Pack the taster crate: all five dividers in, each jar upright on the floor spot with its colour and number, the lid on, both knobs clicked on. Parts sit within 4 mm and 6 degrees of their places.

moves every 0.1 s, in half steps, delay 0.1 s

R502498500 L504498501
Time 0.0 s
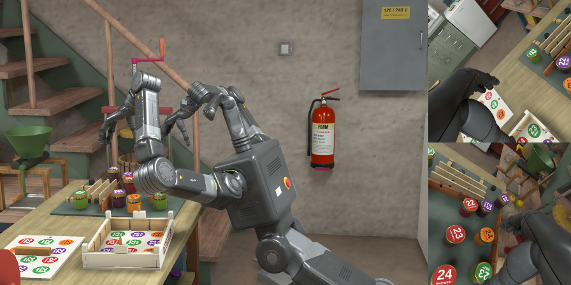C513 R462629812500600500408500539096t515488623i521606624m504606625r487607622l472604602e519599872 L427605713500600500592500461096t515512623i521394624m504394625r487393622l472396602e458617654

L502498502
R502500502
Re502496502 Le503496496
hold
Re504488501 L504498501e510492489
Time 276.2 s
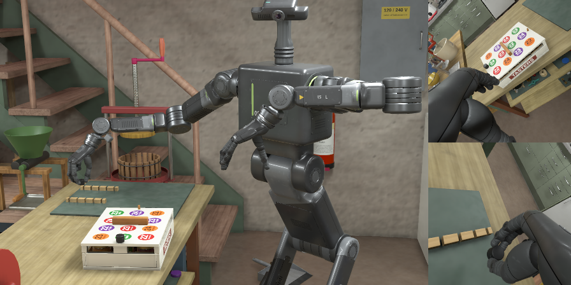C513 R372660797500600500422500438017t516529624i524561626m507561626r491540560l479540554e466610826 L522609652500600500598500482096t515512623i521394624m504394625r487393622l472396602e620557620

R559434422500444500500t501513497i499495498m500493498r499501497l500500498
R571452408500442500500l500501498
R579468399500444498500
R581482393500446498500r500501499l500501499
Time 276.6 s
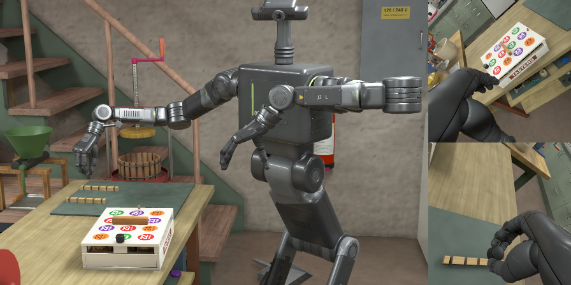C513 R385647781499600501452500412017t516529625i523560625m507561626r490541557l479540552e466606829 L522609652500600500598500482096t515512623i521394624m504394625r487393622l472396602e620557620

R582492389498450498500
R582498387498454498500
R584500388498458500500m499493497r500502499l500501500
R584498388498464500500
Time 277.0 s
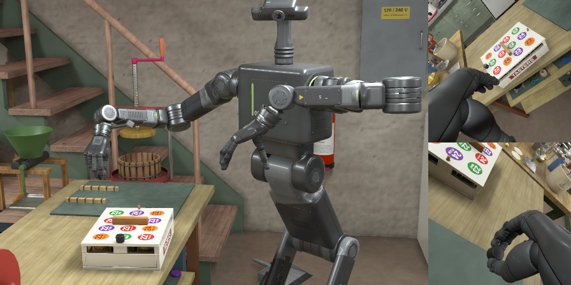C513 R401646759500600501484501401017t516529625i524560625m507561626r490541556l478541551e465608826 L522609652500600500598500482096t515512623i521394624m504394625r487393622l472396602e620557620

R584498388498470500500
R584498390498476500500
R584500390500480498500
R582500391500484498500
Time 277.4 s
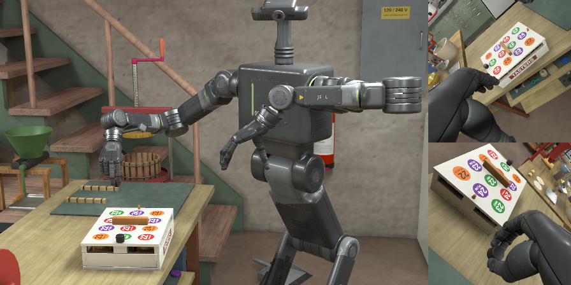C513 R418646736499600500505500400017t516529625i523560625m506561626r490543556l478542551e462612820 L522609652500600500598500482096t515512623i521394624m504394625r487393622l472396602e620557620

R577500399498488500500
R569504410498492500500
R556510424498494500500
R543516444
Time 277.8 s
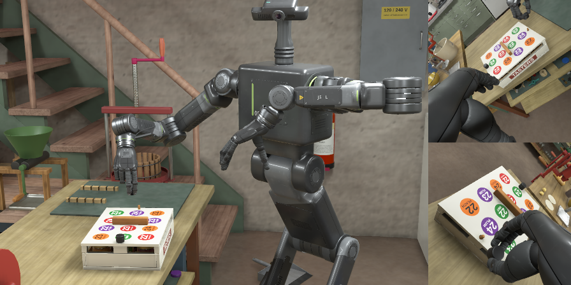C513 R433647716500600501513501401017t516529625i523560625m506561626r490543556l478542551e459618808 L522609652500600500598500482096t515512623i521394624m504394625r487393622l472396602e620557620

R528524466498498500500
R513520484
Rt500513496
hold
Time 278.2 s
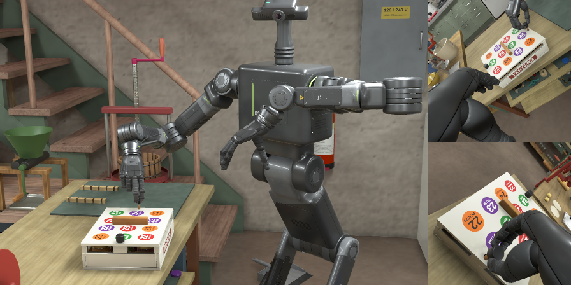C513 R438651710500600500514500401017t516529625i523560625m506561626r490543556l478542551e460622802 L523609652500600500598500482096t515512623i521394624m504394625r487393622l472396602e620557620

hold
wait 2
R500500502
R499500504
hold
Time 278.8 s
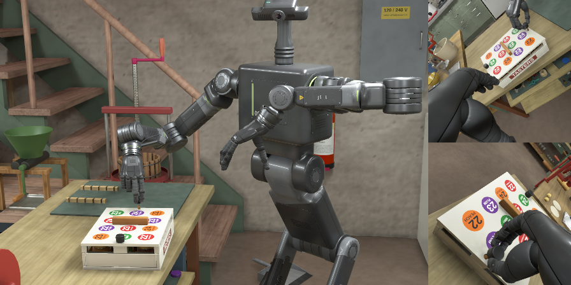C513 R438652710500600500514500401016t516529624i523560625m506561626r490543556l478542551e460622802 L523609652500600500598500482096t515512623i521394624m504394625r487393622l472396602e620557620

hold
hold
R502504500502500500500
R502508500
R502512500
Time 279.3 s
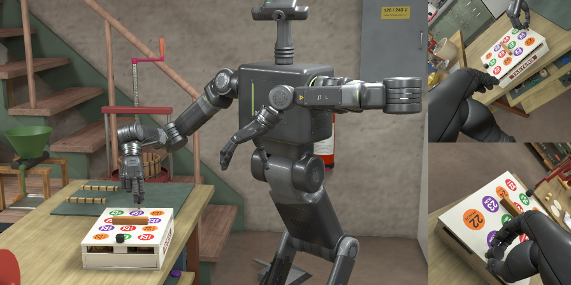C513 R438652710500600501514501401016t516529624i523560625m506561626r490543556l478542551e460622803 L523609652500600500598500482096t515512623i521394624m504394625r487393622l472396602e620557620

R502514500500500502500
R502516500
R502514500
Rt499512496
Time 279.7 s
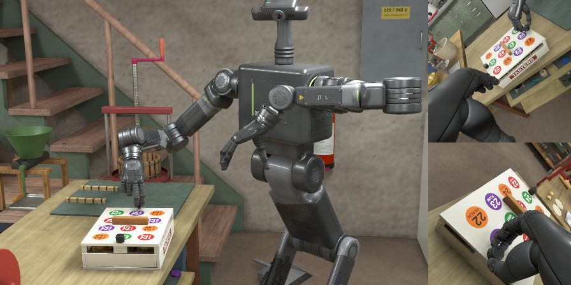C513 R438655710499600501514501401016t516529624i523560625m506561626r490543556l478542551e461623803 L523609652500600500598500482096t515512623i521394624m504394625r487393622l472396602e620557620

R500502500
hold
hold
hold
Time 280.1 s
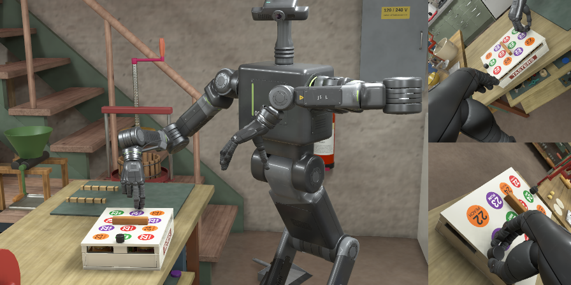C513 R438656710499600501514501401017t515529624i523560625m506561626r490543556l478542551e462623803 L523609652500600500598500482096t515512623i521394624m504394625r487393622l472396602e620557620

R500496500t500506499i500497499m500497499
Rt501500500i500500501m500499500
R500494500t500499500i500501500m500501500
R500494502t500499500i500502500m500502500
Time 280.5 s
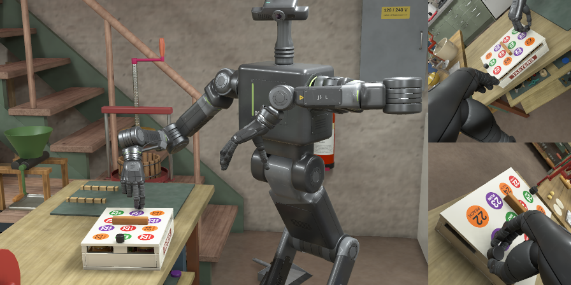C513 R438656710499600501514501401019t515528624i524561626m506562626r490543556l478542551e462623803 L523609652500600500598500482096t515512623i521394624m504394625r487393622l472396602e620557620

R500486502t499498499i500503499m500502499
R500480500t500498500i500503500m500503500
R502476490t500492500i500510500m500510500r500499504l501498502
R503480478500500498500t500494500m500510500l500499503
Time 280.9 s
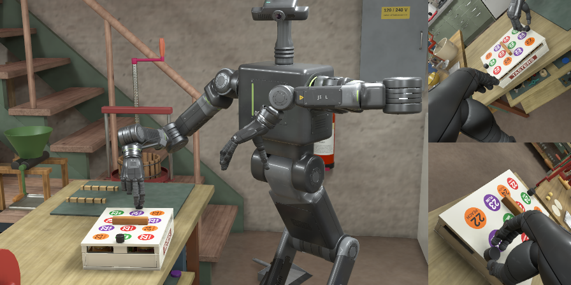C513 R438653710499600500514501401024t515526624i524564625m506565626r490543556l478542551e461623803 L523609652500600500598500482096t515512623i521394624m504394625r487393622l472396602e620557620

R505488468t500496500m500507499r500498507l501498506
R505500468i500503500l500499504
R503512478r500500504
R501520492r500500502l500500502
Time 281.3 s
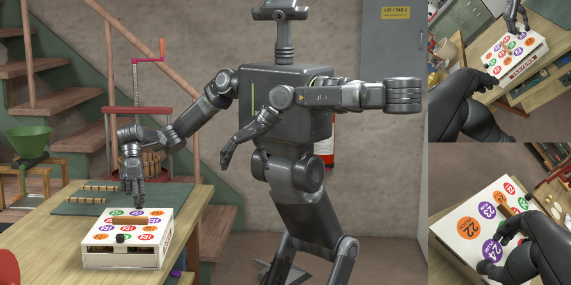C513 R439652704500600501515501401037t515521624i524573625m506573625r490541563l479540557e459623797 L523609652500600500598500482096t515512623i521394624m504394625r487393622l472396602e620557620

R500522502r500500502
R501530504l500500502
R500530502r500500502
Rr500499501
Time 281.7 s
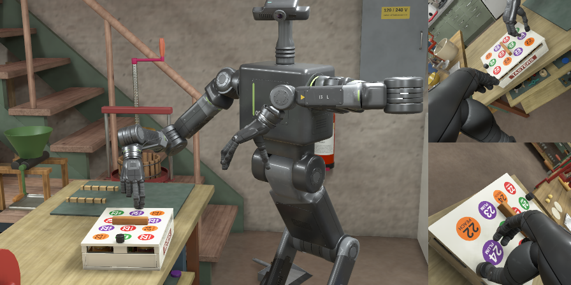C513 R439653704499600501514501401039t515519624i524573625m506573625r490541565l478540559e460624796 L523609652500600500598500482096t515512623i521394624m504394625r487393622l472396602e620557620

Rt499503501
Rl501499501
Rt499504501
R499530504t499505501
R499532504
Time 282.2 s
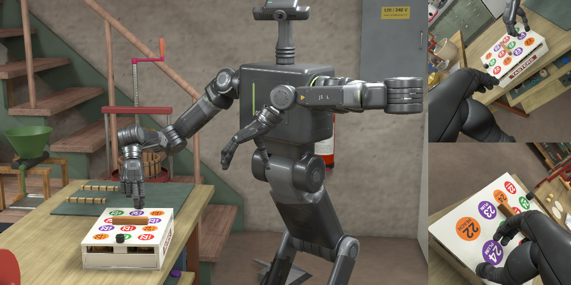C513 R439653704499600502514502401040t515519625i524573625m506573625r490540566l479539560e459624795 L523609652500600500598500482096t515512623i521394624m504394625r487393622l472396602e620557620

R499536504t499505500
R500540502t499505500
R500542502t499506500
R499544504t498506500
R499544504t498507500
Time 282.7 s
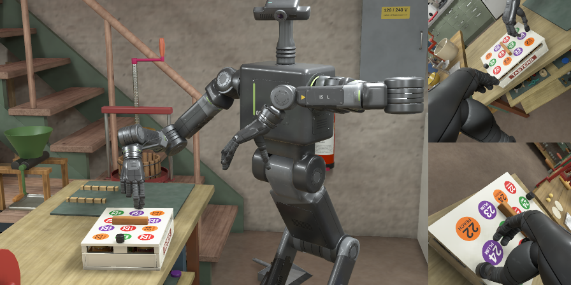C513 R439653704498600502514502401040t515518625i524573625m506573625r490540566l479539560e459624795 L523609652500600500598500482096t515512623i521394624m504394625r487393622l472396602e620557620

hold
Rt498508500
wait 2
R499534504t498508500
R499524504t498509500
R500512502
R500502502t498508499
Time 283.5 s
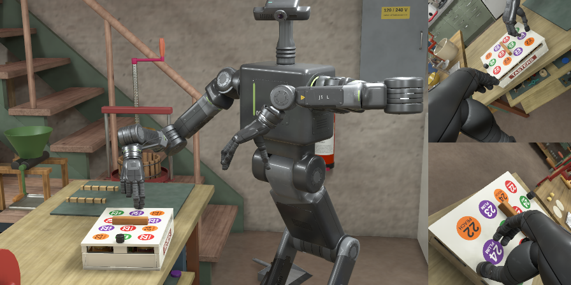C513 R439653704499600503514503401038t515520625i524573625m506573625r490540566l479539560e459623795 L523609652500600500598500482096t515512623i521394624m504394625r487393622l472396602e619557620

R499494506
R500488512e507502517
R498488526t500498500
R496498538t501494500
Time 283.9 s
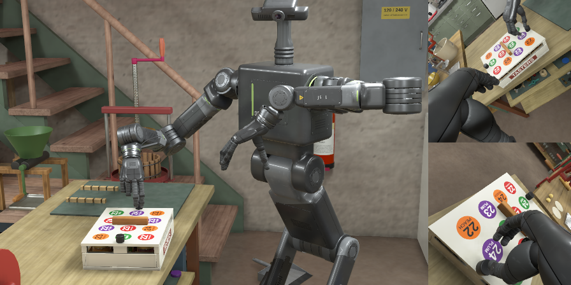C513 R439652705500600501514501401031t513527624i524573625m506573625r490540566l479539560e459623797 L522609652500600500598500482096t515512623i521394624m504394625r487393622l472396602e620557620

R497514532498500500500
R499526516t501496500
R499526504t501498500
R500518500
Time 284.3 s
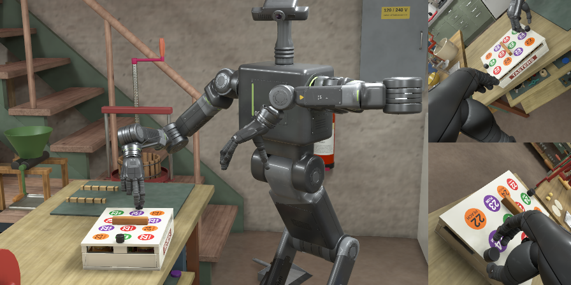C513 R438654711500600500514500401036t514522624i524573625m506573625r490540566l479539560e461623803 L523609652500600500598500482096t515512623i521394624m504394625r487393622l472396602e620557620

R500508500
R500502500
hold
hold
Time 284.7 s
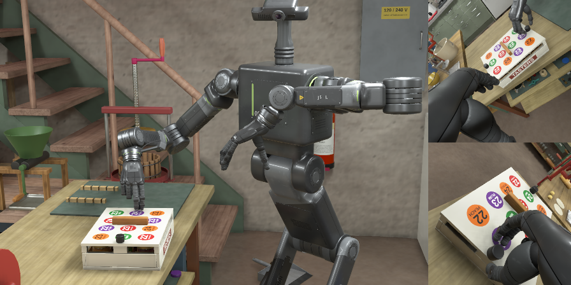C513 R438657711500600500514500401037t515521624i524573625m506573625r490540566l479539560e462624803 L523609652500600500598500482096t515512623i521394624m504394625r487393622l472396602e620557620

Rt500502500i500497500m500498500
Rt500505500i500495500m500495500
Ri500495500
Rt500504500i500495500m500495500
Rt500504500i500495500m500495500
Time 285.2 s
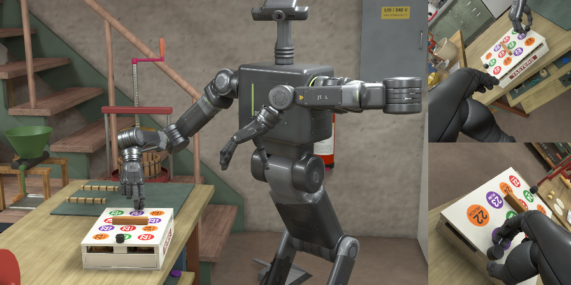C513 R438657711500600500514500401028t515525624i524568625m506569625r490540566l479539560e462624803 L523609652500600500598500482096t515512623i521394624m504394625r487393622l472396602e620557620

Ri500495500
Rt500504500i500495500m500495500
Rt500504500i500494500m500495500
Rt500504500i500499500
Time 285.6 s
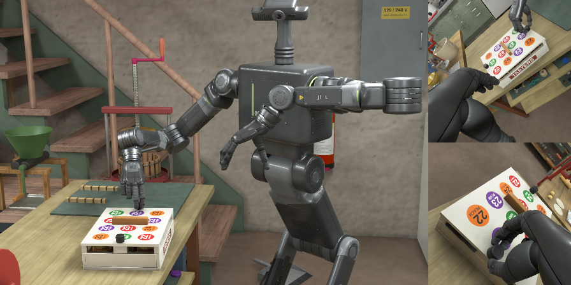C513 R438656710500600500514500401020t515529624i524563626m506564625r490540566l479539560e462624803 L523609652500600500598500482096t515512623i521394624m504394625r487393622l472396602e620557620

Rt500502499i499498499m500499499
Rt500506498i499496498m500498498r500501498l500501498
Rt501511497i499494498m500496498r500500497l500500497
Ri499494498l501500497
Ri499493498m500495498r500500497l501500497
R500496500r500500497
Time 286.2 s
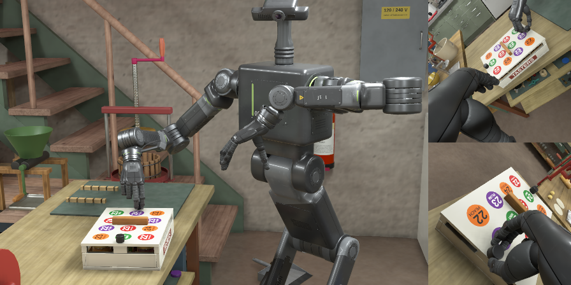C513 R438657710500600500514500401017t515530624i524562625m506562625r490540564l479539557e462624803 L523609652500600500598500482096t515512623i521394624m504394625r487393622l472396602e620557620

R500494500l500500498
Rr500500497l500500498
hold
Rr500500497l500501498
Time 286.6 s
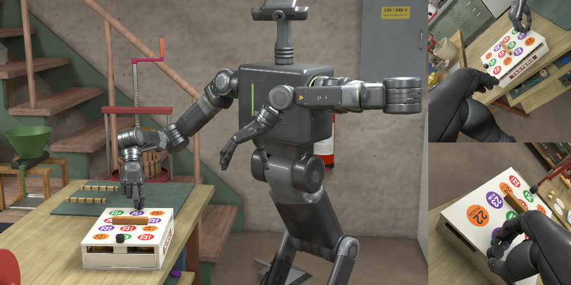C513 R438656710500600500514500401017t515530624i524562625m506562625r491540561l479539555e462624803 L522609652500600500598500482096t515512623i521394624m504394625r487393622l472396602e620557620

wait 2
Rt500505499i499497499m500498499
R502498500t499500500i500499500m500500501r500500501l500499501
Rt500499500i500501500m500501500
R502496500t500499500i500502500m500502500
R500480502t500498500i500503500m500503500
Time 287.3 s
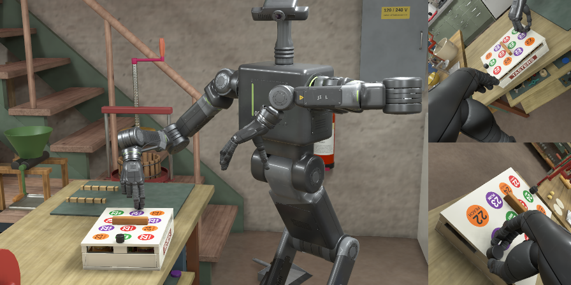C513 R438656710500600500514500401020t515528624i524563626m506563625r491540559l479539553e462624803 L522609652500600500598500482096t515512623i521394624m504394625r487393622l472396602e620557620

R500460502t500497500i500503500m500503500
R500438500t500492500i500509500m500508500r500500502l500500502
R502422500t500487500i500514500m500513500r500500503l501499502
R500412500t500488500i500513500m500513500r500500503l500500502
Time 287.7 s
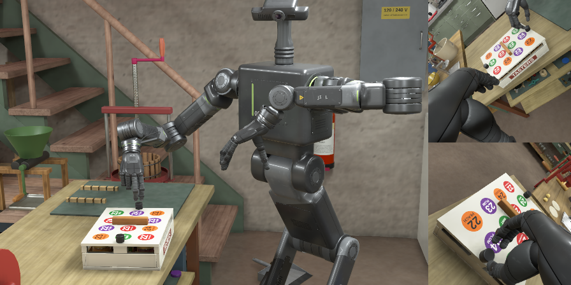C513 R438647710500600500514500401031t515523625i524569626m506569625r491540560l479539554e460621802 L523609652500600500598500482096t515512623i521394624m504394625r487393622l472396602e620557620

R500416500l500500502
R500426500r499500502l500500502
R502442500
R502458500r500500502l500500502
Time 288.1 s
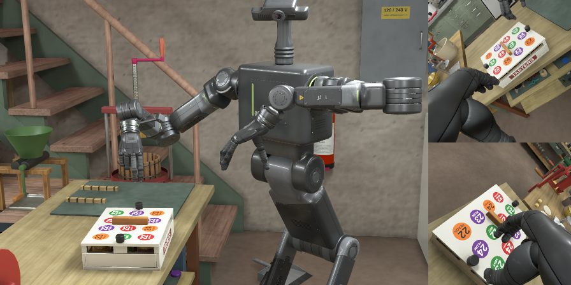C513 R438631710500600500514500401052t515513624i524580626m506580625r490539563l479539557e454616800 L522609652500600500598500482096t515512623i521394624m504394625r487393622l472396602e620557620

R502472500r500500502
R500486502l500500502
Rr500501502
hold
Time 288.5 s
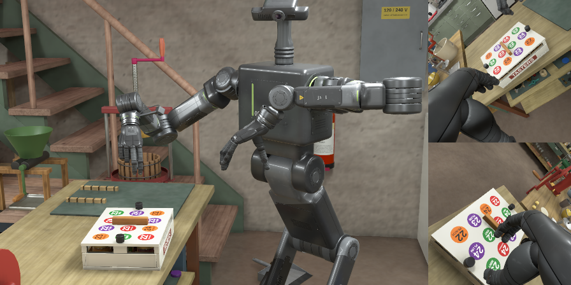C513 R438626710500600500514500401052t515513624i524580626m506580625r490539565l478539559e452614799 L522609652500600500598500482096t515512623i521394624m504394625r487393622l472396602e620557620

hold
hold
hold
Ri499500500
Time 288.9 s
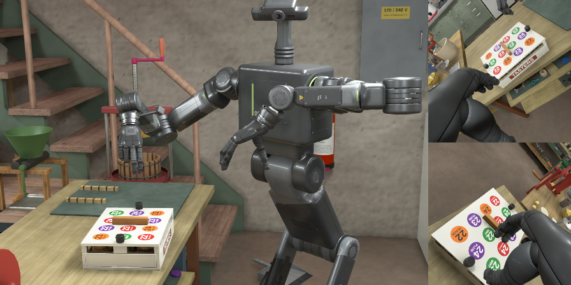C513 R438626711500600500514500401052t515513624i524580626m506580625r490540566l478539560e452614799 L522609652500600500598500482096t515512623i521394624m504394625r487393622l472396602e620557620

hold
hold
hold
hold
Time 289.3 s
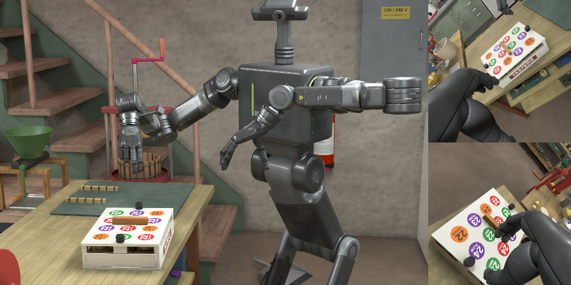C513 R438626711500600500514500401052t515513624i523580626m506580625r490540566l478539560e452614799 L522609652500600500598500482096t515512623i521394624m504394625r487393622l472396602e620557620

done
